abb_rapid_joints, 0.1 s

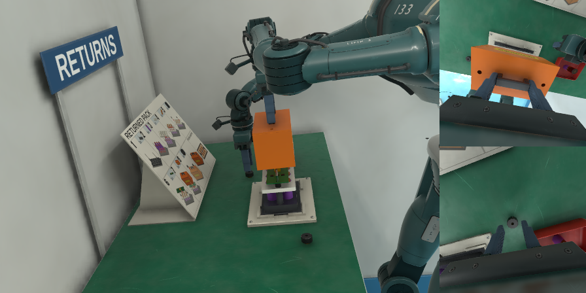R joints 67 44 -88 79 -104 74 -140, 509 -280 43, 0 0 -100, -8 -100 0, 37. L joints 88 -1 -82 83 87 -97 83, 413 -91 253, 0 0 -100, -1 -100 0, 64. Torso joints 458. Base. Camera 366 1053 593, 16 -93 -34, -98 -11 -15
T_ROB_R: MoveAbsJ [66.9,44.5,-87.5,78.7,-103.8,73.6,-139.7], vmax, fine, tool0;
T_ROB_R: g_MoveTo 36.8;
T_ROB_L: MoveAbsJ [87.7,-1.1,-82.3,82.7,86.9,-97.2,83.1], vmax, fine, tool0;
T_ROB_L: g_MoveTo 63.6;
Set_torso [457.8];
Set_base [0.0,0.0,0.0];

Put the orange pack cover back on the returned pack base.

T_ROB_R: MoveAbsJ [66.6,44.3,-87.6,78.3,-104.0,73.3,-139.8], vmax, fine, tool0;
T_ROB_L: MoveAbsJ [87.5,-1.0,-82.5,82.8,86.7,-97.0,83.1], vmax, fine, tool0;
T_ROB_L: g_MoveTo 53.0;
